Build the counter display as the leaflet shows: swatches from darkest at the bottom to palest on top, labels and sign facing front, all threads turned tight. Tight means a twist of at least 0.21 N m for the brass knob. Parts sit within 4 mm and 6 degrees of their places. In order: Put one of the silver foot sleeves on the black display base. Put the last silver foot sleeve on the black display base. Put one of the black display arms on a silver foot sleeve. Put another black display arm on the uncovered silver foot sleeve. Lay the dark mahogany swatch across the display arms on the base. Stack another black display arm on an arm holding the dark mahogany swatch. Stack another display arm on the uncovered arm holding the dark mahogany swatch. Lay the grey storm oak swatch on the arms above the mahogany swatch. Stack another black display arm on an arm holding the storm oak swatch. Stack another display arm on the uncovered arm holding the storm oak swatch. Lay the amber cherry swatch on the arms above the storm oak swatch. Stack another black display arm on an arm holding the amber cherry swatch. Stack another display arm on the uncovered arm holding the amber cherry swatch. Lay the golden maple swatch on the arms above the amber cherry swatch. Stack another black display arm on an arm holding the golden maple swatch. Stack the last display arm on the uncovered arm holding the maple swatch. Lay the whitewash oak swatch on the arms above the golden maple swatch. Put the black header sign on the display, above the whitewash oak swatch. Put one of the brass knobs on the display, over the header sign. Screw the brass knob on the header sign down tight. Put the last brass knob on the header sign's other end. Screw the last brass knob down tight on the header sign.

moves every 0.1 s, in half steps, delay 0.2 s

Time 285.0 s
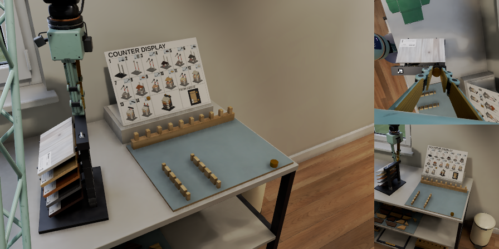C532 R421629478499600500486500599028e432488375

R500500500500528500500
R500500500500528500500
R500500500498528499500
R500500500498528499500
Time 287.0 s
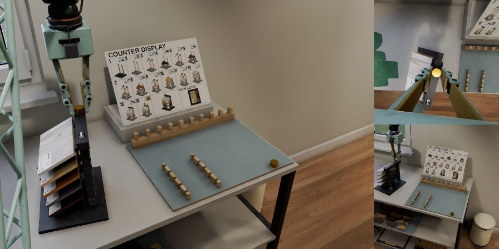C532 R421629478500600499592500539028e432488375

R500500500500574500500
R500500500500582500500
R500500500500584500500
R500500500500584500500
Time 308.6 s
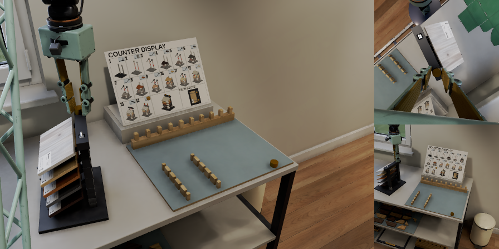C532 R421629478500600499402500521037e432488375

hold
R500500500500522500479
R500500500501544498500
R500500500501564498500
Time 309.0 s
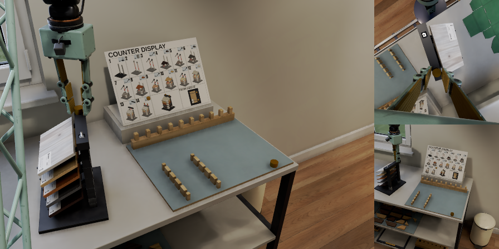C532 R421629478500600499401500514037e432488375

R500500500500576500500
R500500500500582500500
R500500500500584500500
R500500500500584500500
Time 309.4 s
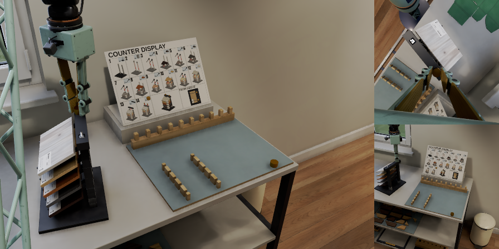C532 R421629478500600500415500553029e432488375

R500500500500584500500
R500500500498584499500
R500500500498584499500
R500500500500582500500
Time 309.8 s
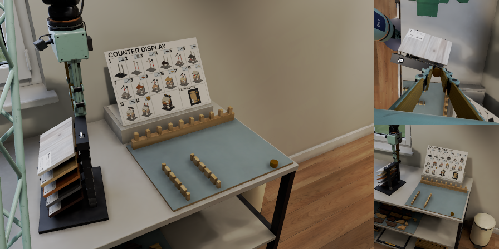C532 R421629478500600500461500592029e432488375

R500500500500582500500
R500500500500584500500
R500500500500584500500
R500500500500584500500
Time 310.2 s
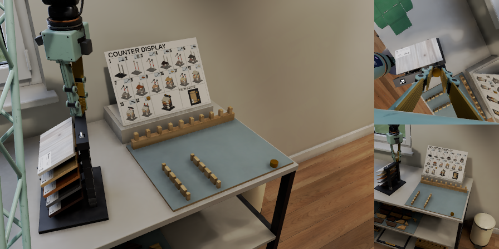C532 R421629478500600500521500598029e432488375

R500500500500584500500
R500500500500584500500
R500500500500584500500
R500500500500580500500
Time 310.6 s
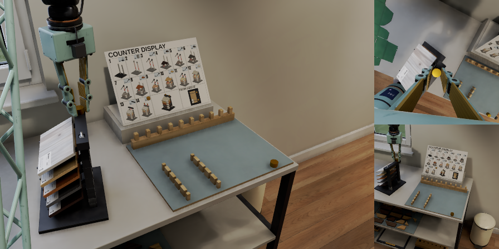C532 R421630478500600500573500568029e432488375

R500500500499566502500
R500500500499542502510
R500500500500502500508
R500500500500462500500
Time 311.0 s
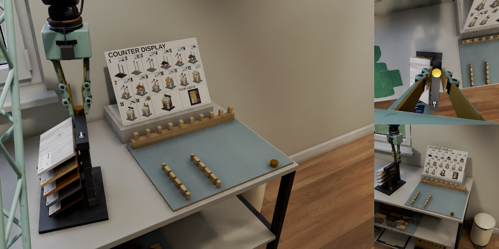C532 R421630478500600500598500519029e432488375

R500500500500434500500
R500500500500422500500
R500500500500418500500
R500500500500416500500
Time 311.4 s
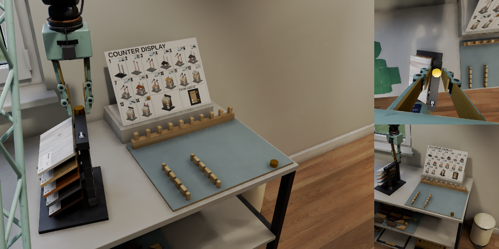C532 R421630478500600500593500536037e432488375

R500500500500416500500
R500500500500418500500
R500500500500418500500
R500500500500418500500
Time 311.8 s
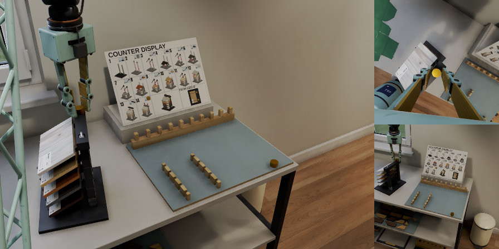C532 R421630478500600500556500583037e432488375

R500500500500418500500
R500500500500420500500
R500500500500432500500
R500500500500450500500
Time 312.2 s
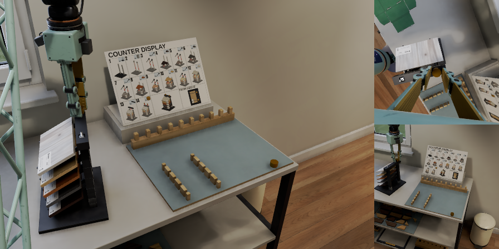C532 R421630478500600500499500600037e432488375

R500500500500474500500
hold
R500500500
hold
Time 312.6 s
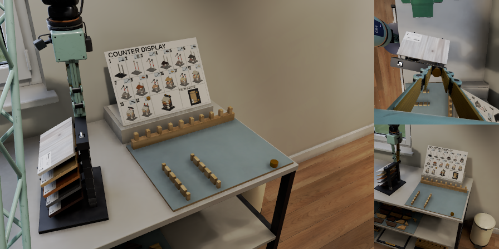C532 R421630478500600500462500593037e432488375

R500500500500506500479
R500500500500526500500
R500500500500550500500
R500500500500568500500
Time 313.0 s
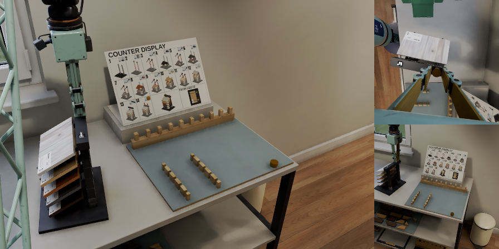C532 R421630478500600500464501593037e432488375

R500500500500580500500
R500500500500584500500
R500500500500584500500
R500500500500584500500
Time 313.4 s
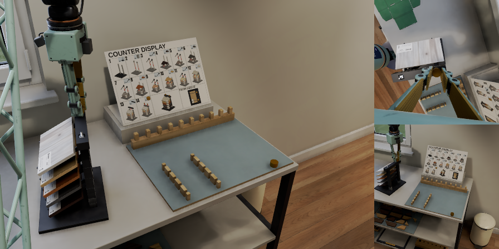C532 R421630478500600500508500600029e432488375

R500500500500584500500
R500500500500584500500
R500500500500574500500
R500500500500554500500
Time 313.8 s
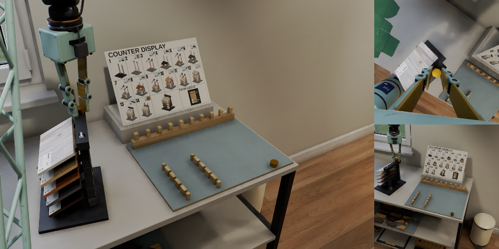C532 R421630478500600500564500577029e432488375

R500500500500536500500
R500500500500498500500
hold
hold
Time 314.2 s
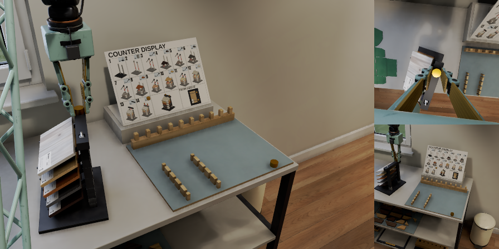C532 R421630478500600500589500545029e432488375

hold
hold
R500500500500520500500
R500500500500542500500
R500500500500564500500
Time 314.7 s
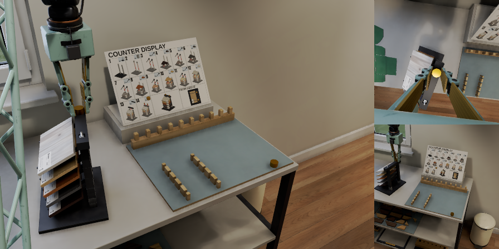C532 R421630478500600500587500550029e432488375

R500500500500578500500
R500500500500584500500
R500500500500586500500
R500500500499586502500
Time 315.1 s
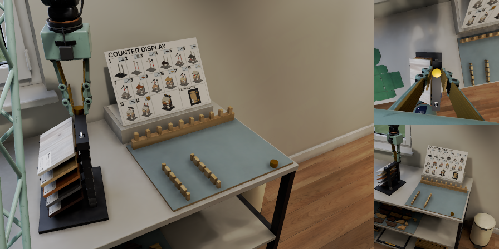C532 R421630478500600500599500511028e432488375

R500498500499586502500
R500498500500586500500
R500500500500586500500
R500500500500586500500
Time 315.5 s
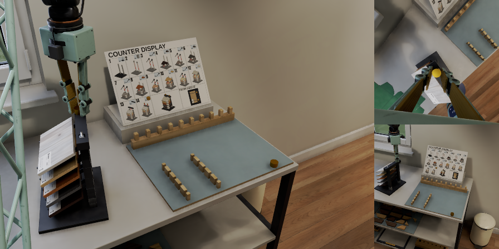C532 R421630478499600500588501452030e432488375

R500500500500586500500
R500500500500586500500
R500500500500586500500
R500498500500586500500
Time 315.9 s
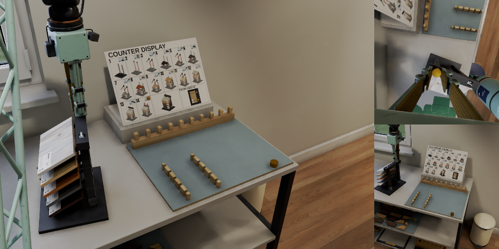C532 R421630478500600500544500410029e432488375

R500498500500586500500
R500500500500576500500
R500500500500564500500
R500500500500542500500
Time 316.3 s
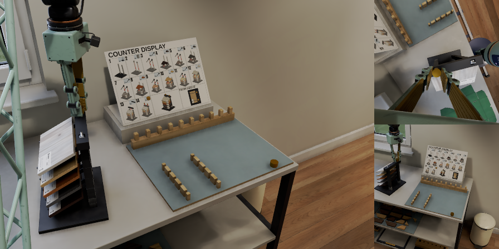C532 R421630478500600500484500401029e432488375

R500500500500520500500
hold
hold
R500500500500502500511
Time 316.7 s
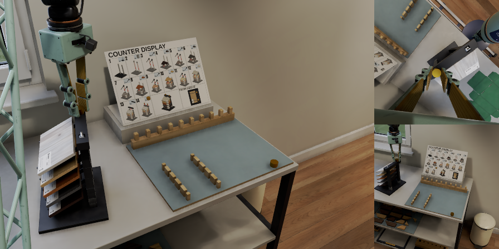C532 R421630478500600500454500411029e432488375

hold
hold
hold
hold
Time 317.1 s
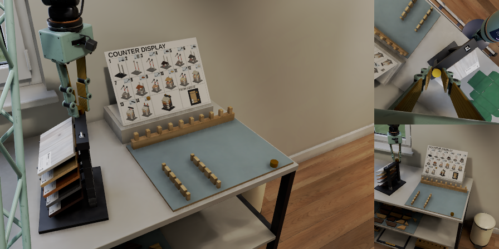C532 R421630478500600500454500411039e432488375

hold
R500480500
R500464500
R506458499500498500500
R515468504500496500500
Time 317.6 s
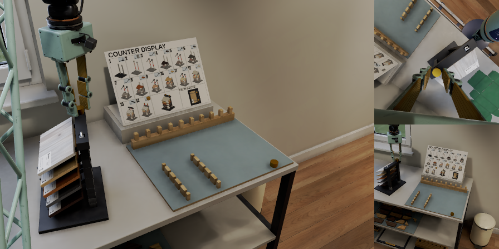C532 R421627478500600500453500412040e432488374

R541482509500492500500
R567492512500486500500
R592510516497480500500
R605518519498476499500
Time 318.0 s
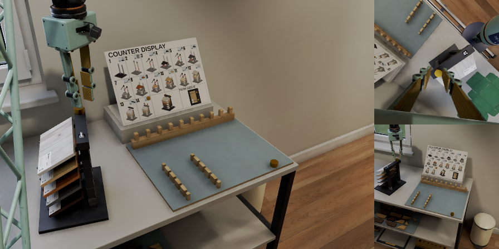C532 R427621479500600501457501410040e434487371

R611528521500472500500
R610530518501470498500
R612532519501470496500
R609534519501468496500
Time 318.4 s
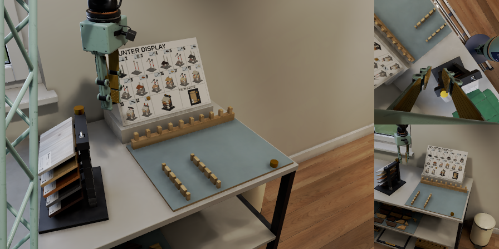C532 R448625482498600500475499403040e442488376

R611536521501466496500
R612536519502464497500
R610536518502464497500
R610534518502464497500
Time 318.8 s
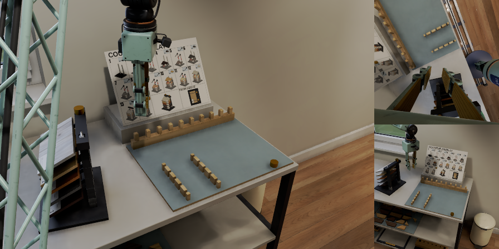C532 R471632486498600499498499400040e452492383

R609536519502462494500
R611536521502462494500
R609536519501462496500
R611536521502462497500
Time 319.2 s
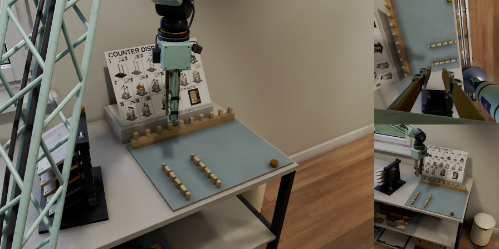C532 R494640489498600499525500403040e463497390

R609536519504460495500
R609536519504460495500
R611534521501462496500
R611536521501462496500
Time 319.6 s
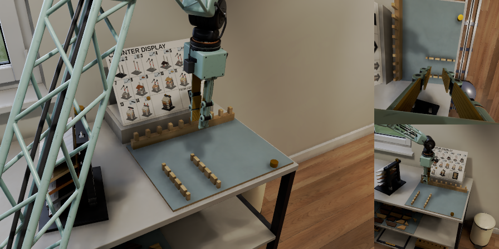C532 R517647493498600499551501414040e475505397

R609536519502462497500
R610536518504464495500
R612536519504466495500
R609538519504466495500
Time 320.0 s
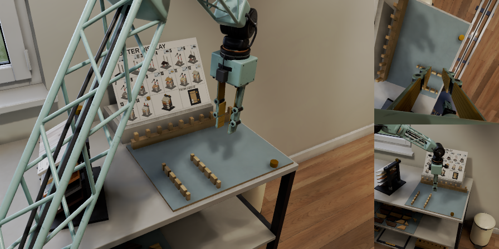C532 R540654496498600499573501431040e489514404

R608542518501466496500
R606546520501468496500
R605554521502470497500
R598560518504472495500
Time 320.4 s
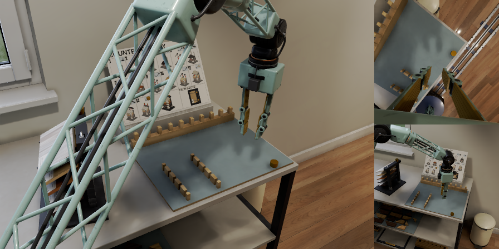C532 R562662499498600499587501451040e503526410

R585566515504476495500
R567570515504480495500
R545564510504484495500
R523554506504488495500
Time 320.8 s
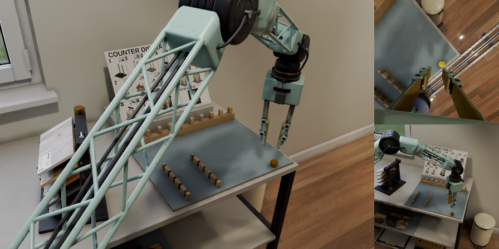C532 R581674502498600499595502469040e517541416

R508536503
R499522502
hold
hold
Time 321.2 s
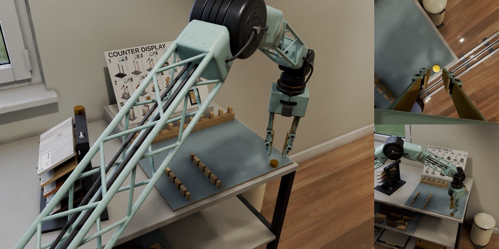C532 R586684503499600500597501475040e522549419

R500500500
hold
hold
hold
R499512502
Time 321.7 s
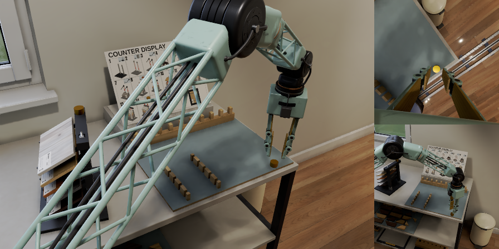C532 R586685503500600500597500475040e521548419

R499524502
R500532500
R500530500
R500528500500500500500
R500528500
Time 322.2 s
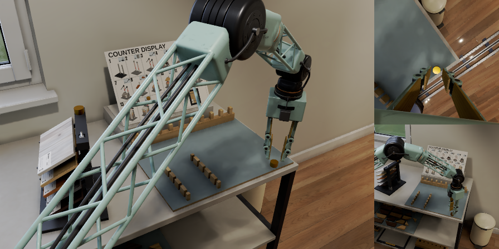C532 R586689503500600500597500475040e522550420

R500526500
R500522500
hold
R500504500
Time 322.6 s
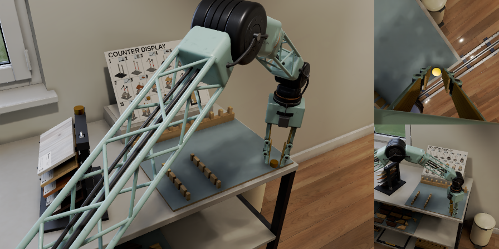C532 R586694503500600500597500475040e523553421

hold
R500500500500500500476
hold
hold
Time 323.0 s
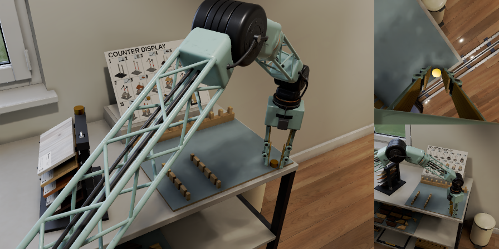C532 R586696503500600500597500475040e523554422

hold
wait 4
R500484500
R496466499500498500500
R477450490500492500500
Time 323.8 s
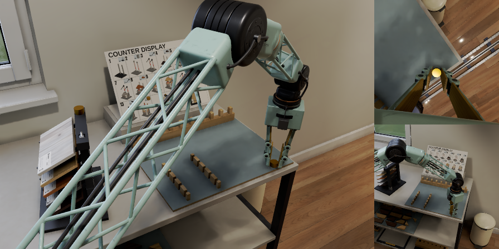C532 R586696503500600500597500475029e523554422

R457444484498486499500
R434440474497480500500
R418440469497476500500
R407444466498474503500
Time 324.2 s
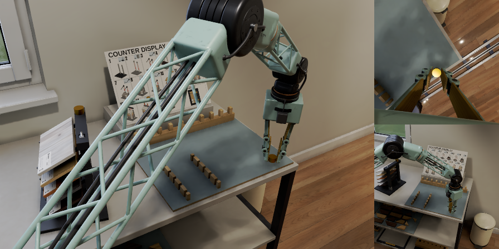C532 R582688502500600501598500480029e519546418

R406446464498472503500
R406450464495470503500
R406452464495468503500
R406454464495466503500
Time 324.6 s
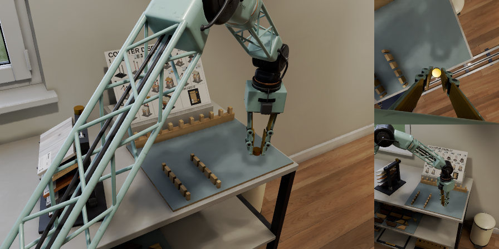C532 R564676495502600501600498499029e506529411

R404454463498466503500
R404456463498464503500
R404454463496464505500
R404454463496462505500
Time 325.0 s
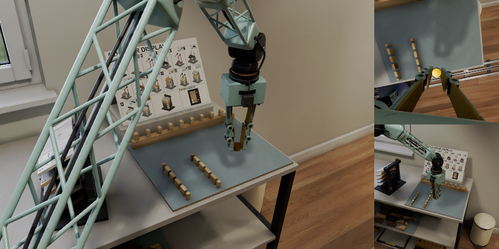C532 R544667488502600501597498522029e493515403

R404454463496462505500
R404456463498462503500
R406456464496462502500
R406456464495462503500
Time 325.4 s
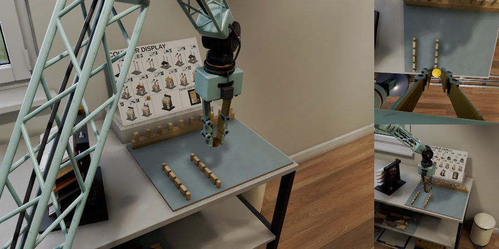C532 R524657481501600501588498547029e480504394

R407456466496462505500
R406456464496462505500
R406454464498462503500
R406454464498462503500
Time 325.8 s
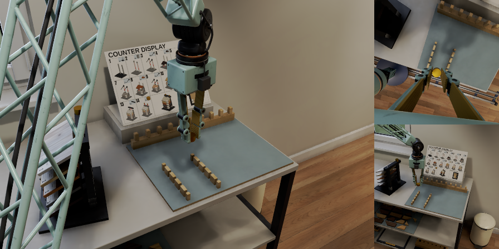C532 R505648474502600501572498569029e468495384

R404456463496462505500
R403456465496464505500
R403456465496464505500
R404454463498464503500
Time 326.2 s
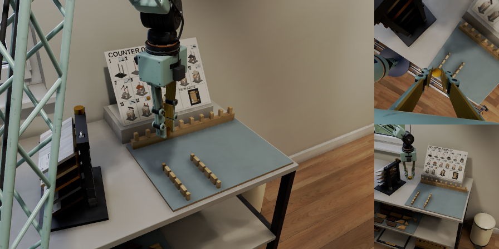C532 R485639467502600501550499586029e457488372

R404454463498466503500
R403454465498468503500
R403456465496470505500
R403460465496470505500
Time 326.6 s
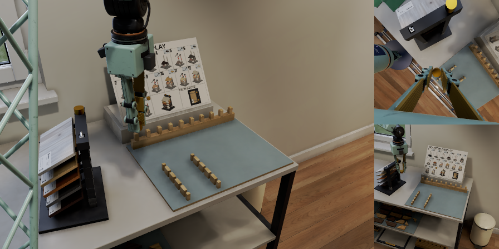C532 R465630459502600501527499596029e447483360

R403464465496472505500
R407472466496476505500
R418482469498482506500
R440500479498486506500
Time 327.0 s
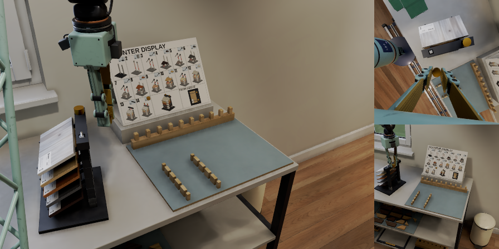C532 R445621452502600501506499600029e440479349

R461514485498490506500
R481520495
R494516498
R499510502499500502500
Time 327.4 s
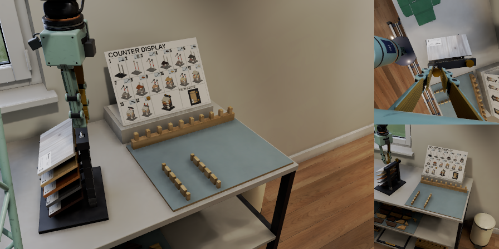C532 R432621447501600500495500600029e437478344

hold
hold
hold
hold
